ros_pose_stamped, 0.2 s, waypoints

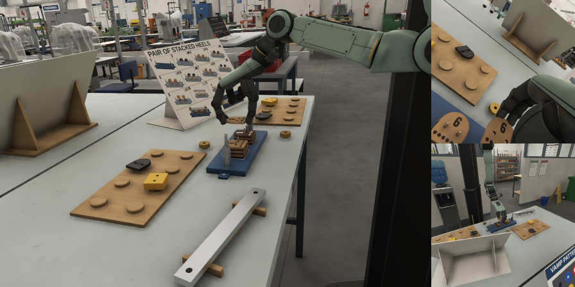R 250 -357 95, 1 0 -100, 62 -78 0, 49, tips 20 23 148, 31 91 150, 8 91 149, -13 50 68. Base. Camera 748 337 368, -48 -79 -38, -84 54 -7
pose: {position: {x: 0.2503, y: -0.3572, z: 0.0945}, orientation: {x: 0.944, y: 0.330, z: 0.004, w: 0.001}}
gripper: {position: 0.0493}
thumb: {thumb_x: 0.0195, thumb_y: 0.0226, thumb_z: 0.1485}
index: {index_x: 0.0307, index_y: 0.0909, index_z: 0.1499}
middle: {middle_x: 0.0083, middle_y: 0.0912, middle_z: 0.1493}
ring: {ring_x: -0.0133, ring_y: 0.0502, ring_z: 0.0682}
base: {forward: 0.0000, left: 0.0000, turn_left: 0.000}

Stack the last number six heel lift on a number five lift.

pose: {position: {x: 0.2248, y: -0.3631, z: 0.0865}, orientation: {x: 0.945, y: 0.326, z: 0.000, w: -0.001}}
gripper: {position: 0.0345}
thumb: {thumb_x: 0.0205, thumb_y: 0.0369, thumb_z: 0.1463}
index: {index_x: 0.0297, index_y: 0.0828, index_z: 0.1488}
middle: {middle_x: 0.0083, middle_y: 0.0840, middle_z: 0.1476}
ring: {ring_x: -0.0143, ring_y: 0.0520, ring_z: 0.0675}
base: {forward: 0.0003, left: 0.0000, turn_left: 0.001}
